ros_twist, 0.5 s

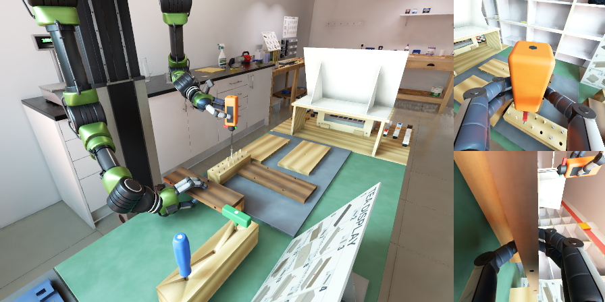R 477 -92 67, 35 94 1, 0 -1 100, 8, tips 0 -12 144, 12 13 146, -12 13 145. L 413 148 244, 85 36 -39, 39 -92 -1, 35, tips 0 25 144, 12 -27 146, -12 -27 146. Base. Camera 932 -538 534, -55 70 -46, 79 61 -1

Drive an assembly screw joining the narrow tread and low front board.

right_twist: {linear: {x: 0.000, y: 0.000, z: 0.000}, angular: {x: 0.00, y: 0.00, z: 0.00}}
right_gripper: {position: 0.000}
right_thumb: {thumb_x: 0.000, thumb_y: 0.000, thumb_z: 0.000}
right_index: {index_x: 0.000, index_y: 0.000, index_z: 0.000}
right_middle: {middle_x: 0.000, middle_y: 0.000, middle_z: 0.000}
left_twist: {linear: {x: 0.064, y: -0.134, z: 0.104}, angular: {x: 0.03, y: 0.00, z: -0.10}}
left_gripper: {position: 0.020}
left_thumb: {thumb_x: 0.000, thumb_y: 0.000, thumb_z: 0.000}
left_index: {index_x: 0.000, index_y: 0.000, index_z: 0.000}
left_middle: {middle_x: 0.000, middle_y: 0.000, middle_z: 0.000}
cmd_vel: {linear: {x: 0.000, y: 0.000}, angular: {z: 0.000}}
